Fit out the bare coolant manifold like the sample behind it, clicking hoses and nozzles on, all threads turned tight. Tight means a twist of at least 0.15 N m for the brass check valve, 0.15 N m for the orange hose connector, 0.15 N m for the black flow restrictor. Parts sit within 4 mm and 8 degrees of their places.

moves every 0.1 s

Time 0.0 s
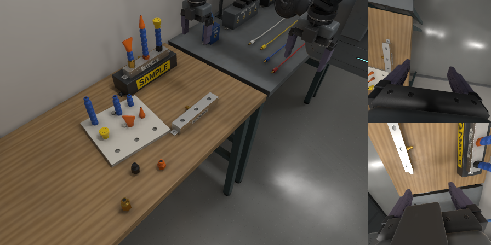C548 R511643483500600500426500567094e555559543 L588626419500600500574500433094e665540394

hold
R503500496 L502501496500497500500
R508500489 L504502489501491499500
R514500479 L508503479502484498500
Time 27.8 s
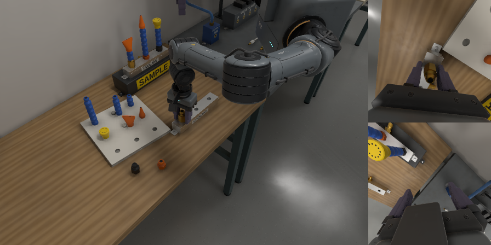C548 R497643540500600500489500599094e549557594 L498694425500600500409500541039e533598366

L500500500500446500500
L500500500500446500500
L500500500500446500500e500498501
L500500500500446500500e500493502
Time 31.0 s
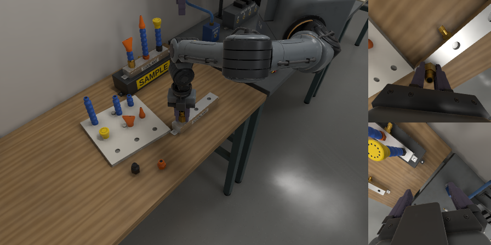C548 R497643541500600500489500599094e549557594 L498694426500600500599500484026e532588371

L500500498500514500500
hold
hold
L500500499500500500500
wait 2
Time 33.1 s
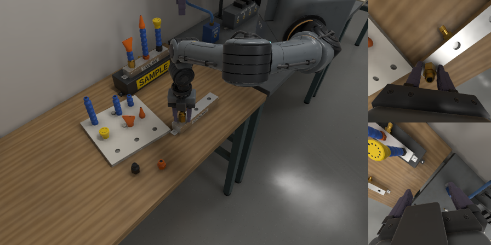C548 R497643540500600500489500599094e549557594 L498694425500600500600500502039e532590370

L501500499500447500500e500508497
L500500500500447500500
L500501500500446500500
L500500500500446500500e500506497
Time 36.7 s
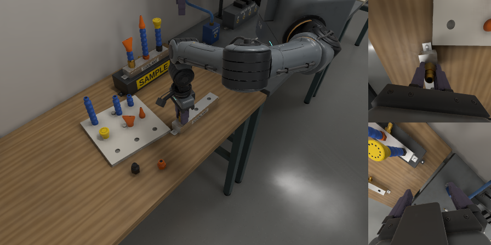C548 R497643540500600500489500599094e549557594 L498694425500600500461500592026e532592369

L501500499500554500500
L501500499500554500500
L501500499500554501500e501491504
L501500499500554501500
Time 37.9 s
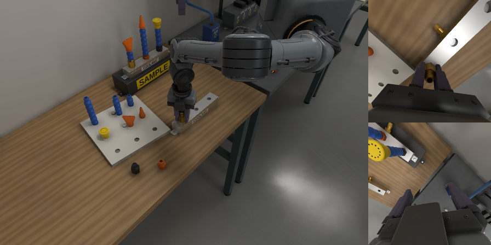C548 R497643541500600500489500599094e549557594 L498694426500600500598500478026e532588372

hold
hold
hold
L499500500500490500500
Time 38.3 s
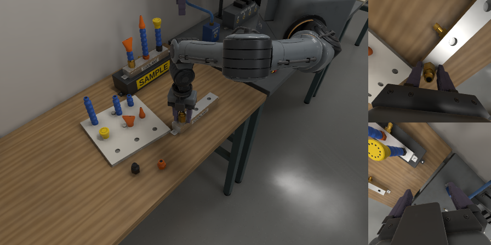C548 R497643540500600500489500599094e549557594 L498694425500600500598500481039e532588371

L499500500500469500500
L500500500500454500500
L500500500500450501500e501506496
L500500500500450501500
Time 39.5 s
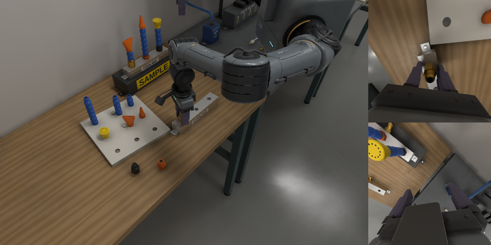C548 R497643540500600500489500599094e549557594 L498694425500600500453500588039e532598367

L500500500500450500500
L500500500500450500500e500502499
L500500500500449500500e500495501
L500500500500459500476
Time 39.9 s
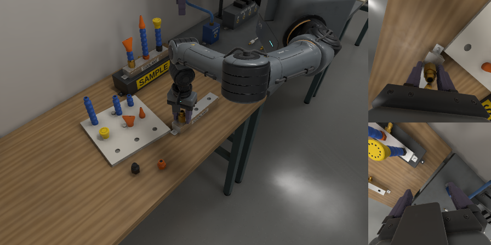C548 R497643540500600500489500599094e549557594 L498694425500600500405500531039e532598367

L500500500500480500500
L500500500500495500500
hold
hold
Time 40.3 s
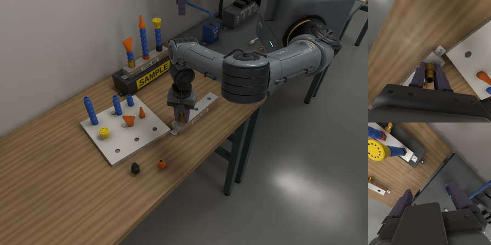C548 R497643540500600500489500599094e549557594 L498694425500600500402500521026e532598367

hold
hold
hold
L501500500500510500500
L501500500500531500500e500494503
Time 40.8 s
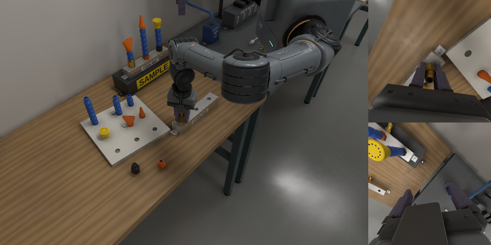C548 R497643540500600500489500599094e549557594 L498694425500600500404500527026e532598367

L501500500500546500500
L501500500500550500500
L501500500500550500500e500491504
L501500500500551500500
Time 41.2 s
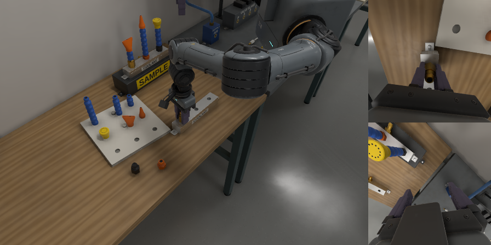C548 R497643541500600500489500599094e549557594 L497694425500600500447500585026e532594368

L501500500500551500500
L501500499500550500500e500492504
L501500499500550500500
L501500499499551500500
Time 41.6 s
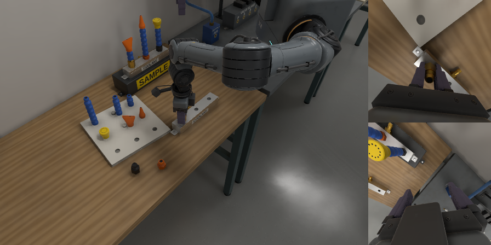C548 R497643541500600500489500599094e549557594 L497694425500600500523500597026e532591369

L501500499499551500500
L501500499500551500500e501490505
L501500499500551500500
L501500499499551500500e500502498
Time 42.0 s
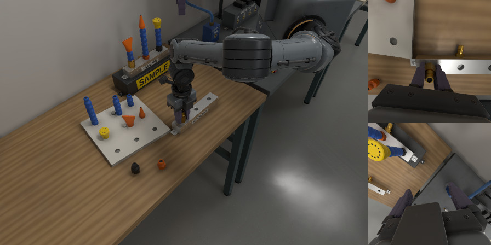C548 R497643541500600500489500599094e549557594 L498694426500600500585500552026e532588371

L501500499499551500500
L501500499500550500500
L501500498500540500500
L501500498500520500500
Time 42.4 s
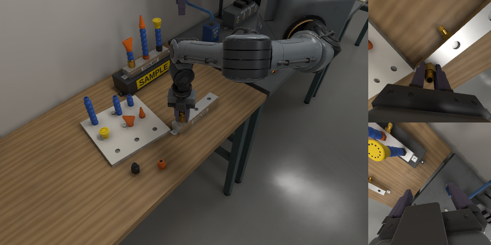C548 R497643541500600500489500599094e549557594 L498694426500600500599500489026e532588371

hold
hold
L500500499500500500500
hold
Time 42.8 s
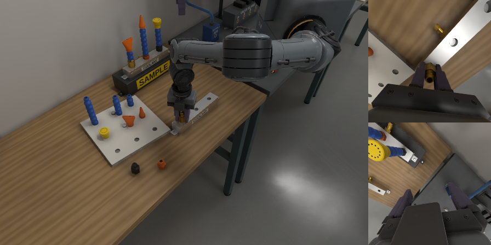C548 R497643541500600500489500599094e549557594 L498694426500600500598500478026e532588371

hold
hold
L500500499500500500500
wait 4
L500500500500500500513
hold
hold
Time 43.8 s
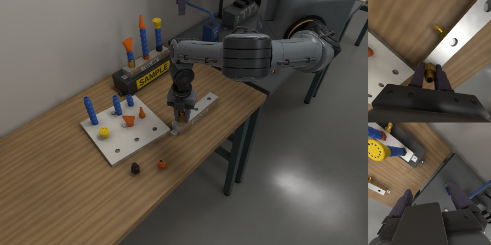C548 R497643540500600500489500599094e549557594 L498694425500600500597500478035e532588372

hold
L500500500
hold
L500500499500487500500
L500500499500467500500
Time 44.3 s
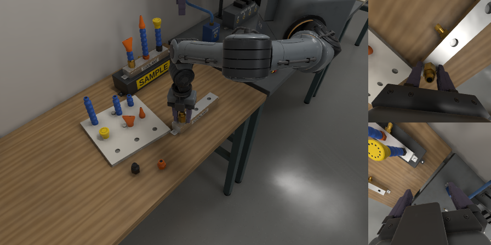C548 R497643540500600500489500599094e549557594 L498694425500600500598500480039e532588371

L500500499500454500500
L500500500499450500500e500505496
L500500500499449500500
L500500500500449500500
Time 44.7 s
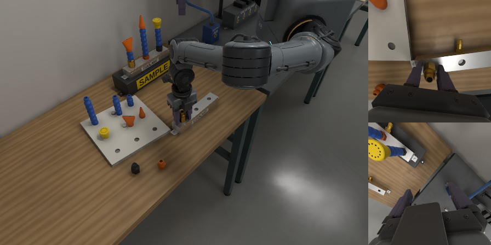C548 R497643540500600500489500599094e549557594 L498694425500600499588500548039e532591370

L500500500500449500500
L500500500500449500500e500505498
L500500500500450501500
L500500500500450500500
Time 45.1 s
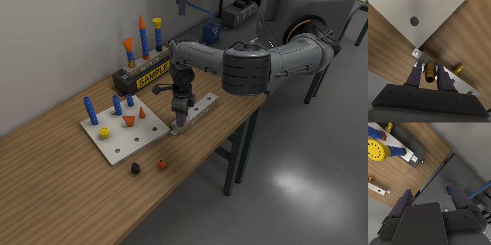C548 R497643541500600500489500599094e549557594 L498694425500600500518500598039e532595368

L500500500500449500500
L500500500500449500500e500505498
L500501501500449500500
L500500500500450500500
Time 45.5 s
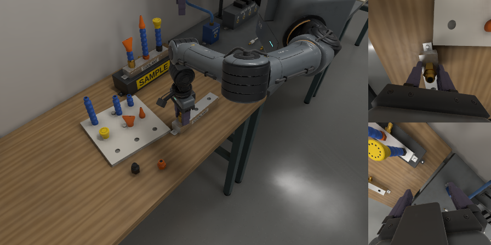C548 R497643540500600500489500599094e549557594 L498694425500600500443500582039e532598367

L500500500500450500500e500500500
L500500500500449500500e500493502
L500500500500461500476
L500500500500482500500
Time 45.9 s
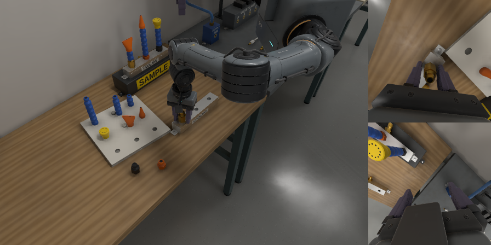C548 R497643540500600500489500599094e549557594 L498694425500600500403500525039e532598367

hold
hold
hold
hold
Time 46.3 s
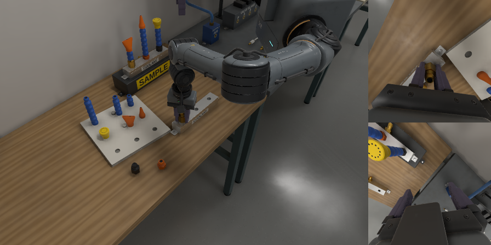C548 R497643540500600500489500599094e549557594 L498694425500600500402500521026e532598367

hold
hold
L501500500500512500500
L501500500500532500500e500494503
L501500500500546500500
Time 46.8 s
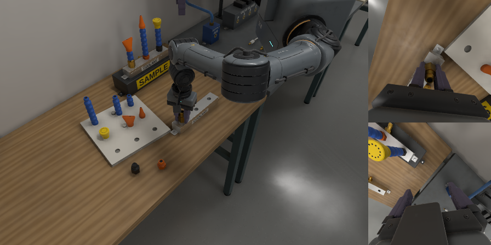C548 R497643540500600500489500599094e549557594 L498694425500600500410500543026e532597367

L501500500500550500500
L501500500500550500500e500492504
L501500500500550500500
L501500500499550500500
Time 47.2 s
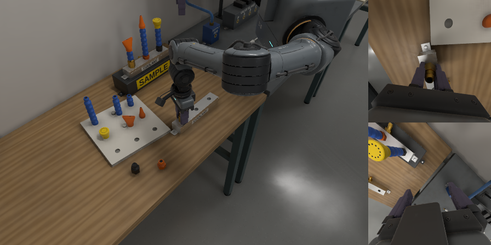C548 R497643541500600500489500599094e549557594 L498694425500600500457500590026e532594368

L501500499499550500500e499492504
L501500499500551500500
L501500499500551500500
L501500499499550500500e500491505
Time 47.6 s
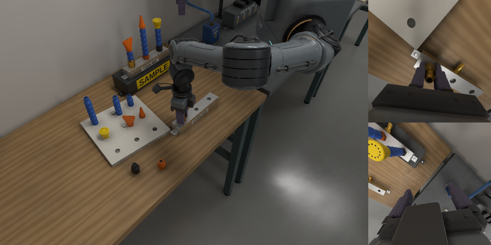C548 R497643541500600500489500599094e549557594 L498694425500600500542500591026e532591370

L501500499499550500500
L501500499500550500500
L501500499500550500500e500500500
L501500499499543500500
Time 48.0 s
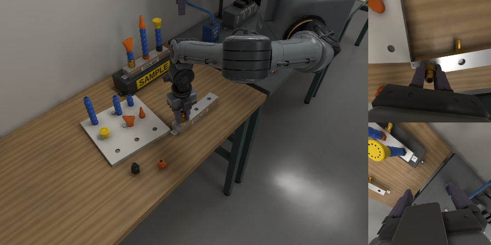C548 R497642541500600500489500599094e549557594 L498694426500600500593500535026e532589371

L501500499500530500500
L501500499500521500500
L501500498499518500500
L501500499500518500500
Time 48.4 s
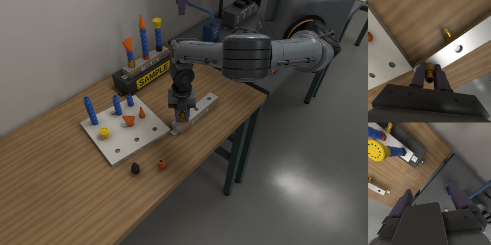C548 R497643541500600500489500599094e549557594 L498694426500600500600500498026e532588371

L501500499500518500500
L501500499499518500500
L500500499499519500500e500505496
L500500499500516500500
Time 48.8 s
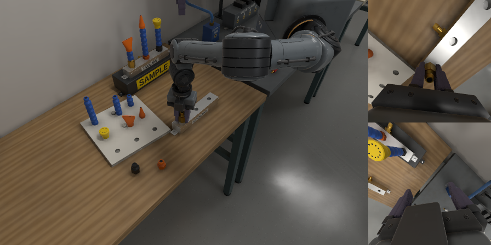C548 R497643541500600500489500599094e549557594 L498694425500600500596500472026e532588371

L501500500500496500500e500496503
hold
hold
hold
hold
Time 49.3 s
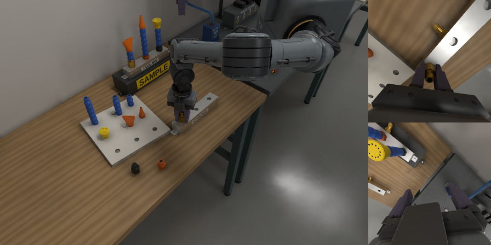C548 R497643541500600500489500599094e549557594 L498694425500600500597500476026e532587372

L501500500500500500518
hold
hold
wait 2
L499500500
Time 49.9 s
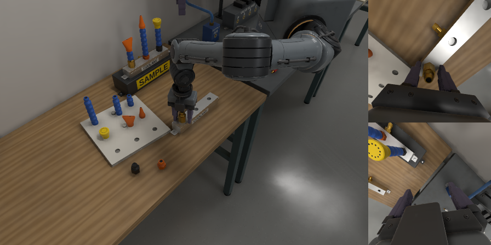C548 R497643540500600500489500599094e549557594 L498694425500600499597500476044e532587372

L499497500
L500488500
L500480500
L500474500
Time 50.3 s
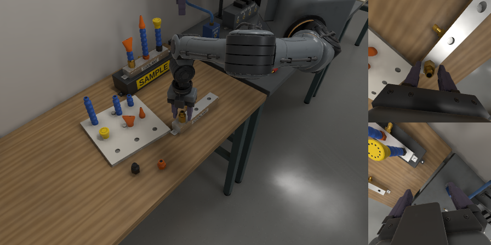C548 R497643540500600500489500599094e549557594 L498690425500600500597500476044e534585371

L498474496500496500500
L494480485500484500500
L490488474500471499500
L486495464500460499500e512505484
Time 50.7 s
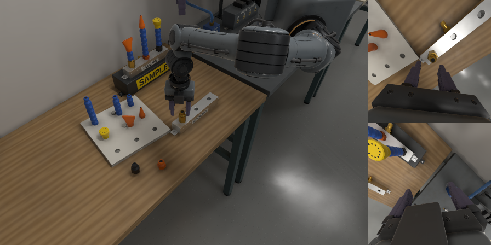C548 R497643541500600500489500599094e549557594 L496681421500600500600500493044e539582367

L483501457500452500500e513508483
L483505455500450500500e511512483
L483508455500450500500e508514486
L482510455499450500500
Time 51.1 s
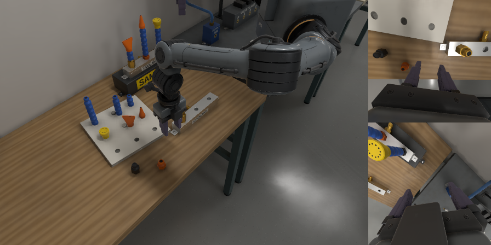C548 R497643540500600500489500599094e549557594 L488682400501600501572499569044e544587360

L483512457499452500500
L485513461500456501500
L488513467499464501500
L493512479499477500500
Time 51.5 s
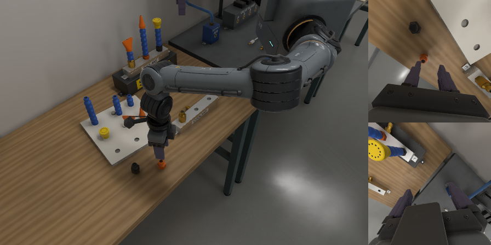C548 R497643540500600500489500599094e549557594 L481687384500600501519499598044e545594356

L496509491500489500500
L498505496500495500500
L499502498
hold
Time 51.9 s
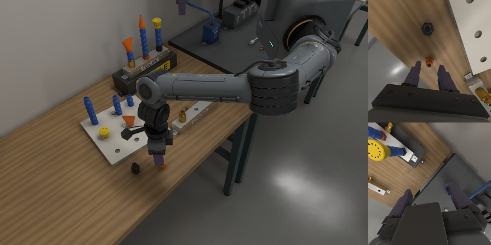C548 R497643541500600500489500599094e549557594 L480691379501600500502500600044e544596356

hold
L500507500
L501514499500500501500
L501519498
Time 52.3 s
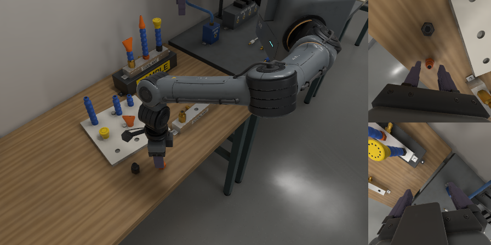C548 R497643540500600500489500599094e549557594 L480694379500600500502500600044e544598355

L501520499500499500500
L500516499
L500511500e499511498
L500506500e500508498
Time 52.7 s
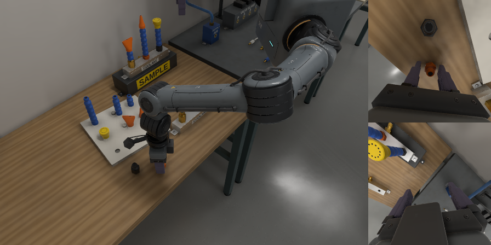C548 R497643541500600500489500599094e549557594 L480700379500600500502500600044e543602355

hold
L500500500
L500500500500500500470
hold
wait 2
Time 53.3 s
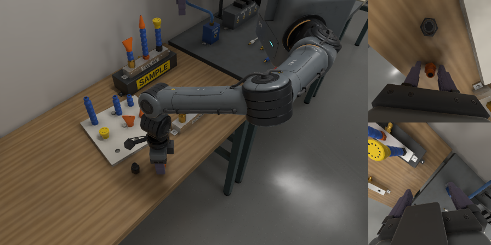C548 R497643540500600500489500599094e549557594 L480701379500600500502500600044e543603355

hold
hold
hold
hold
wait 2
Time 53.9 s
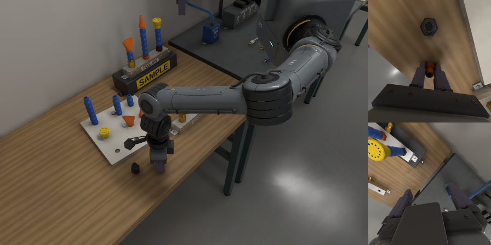C548 R497643540500600500489500599094e549557594 L480701379500600500502500600025e543603355

Le500495501
Le497489505
Le497483507
Le496481509
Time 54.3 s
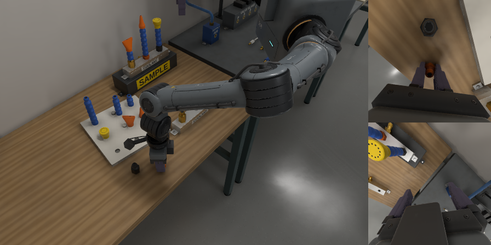C548 R497643540500600500489500599094e549557594 L480701379500600500501500600025e542598357

Le496481510
Le496480511
Le496485509
hold
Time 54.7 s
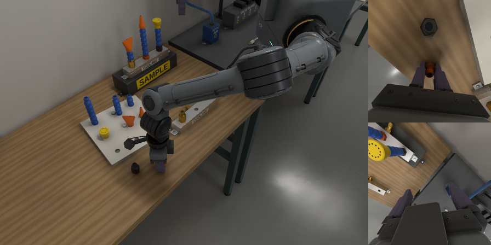C548 R497643540500600500489500599094e549557594 L480701379500600500502500600025e540590361

hold
hold
hold
L500493500e504500497
L501486502500498500500e507502493
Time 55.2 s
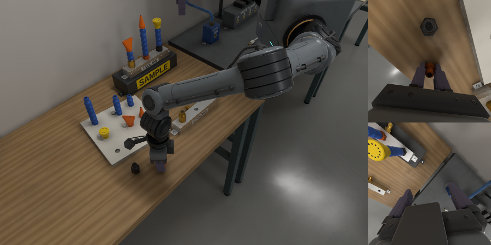C548 R497643541500600500489500599094e549557594 L480700379500600500501500600025e541590361

L505481510500489500500e510504490
L509478519500479500500e510507489
L515476529500468500500e509506491
L518475537500459499500
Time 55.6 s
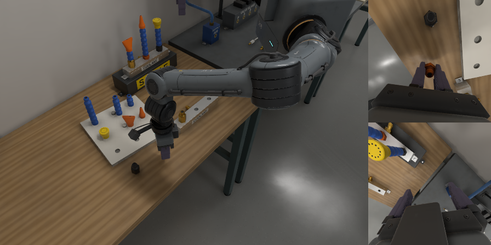C548 R497643540500600500489500599094e549557594 L484691387499600500470500595025e546593356

L519477540500456499500
L520480540500455500500e499489505
L520482541501454500500e496489508
L520484541501455499500e493492509
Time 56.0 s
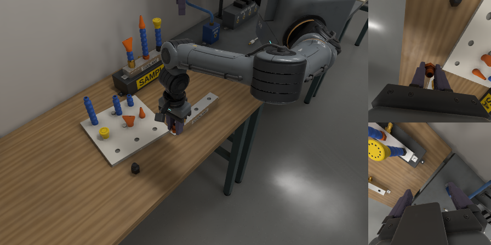C548 R497643540500600500489500599094e549557594 L492682402499600499421499562025e545589358

L520487540501455499500e491494510
L520489541501454499500e489495511
L520493540501454499500e488488517
L520497540500454500500e486486521
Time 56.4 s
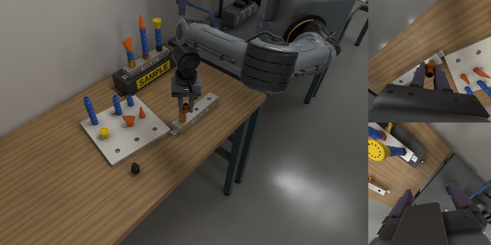C548 R497643540500600500489500599094e549557594 L502676422499600500401499487025e541585364

L519504540500455500500e481496521
L518513537501458499500e478506521
L514521528501468500500e480510517
L509524518501480500500
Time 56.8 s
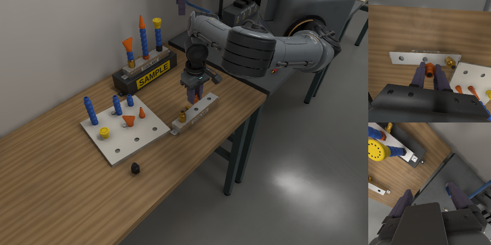C548 R497643541500600500489500599094e549557594 L510681438499600499426499433025e532586373

L505520508501490500500
L501513502500496500500
L500507500
L500503500
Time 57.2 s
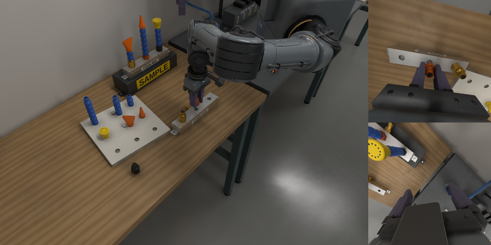C548 R497643540500600500489500599094e549557594 L511688440500600500433499426025e529590375

L500501500
hold
hold
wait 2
L500506499
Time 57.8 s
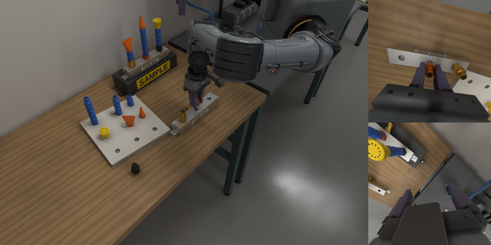C548 R497643540500600500489500599094e549557594 L511688440500600500432499426025e528590375

L501511499501499500500
L501511500
L501509500500500500500
L500507500
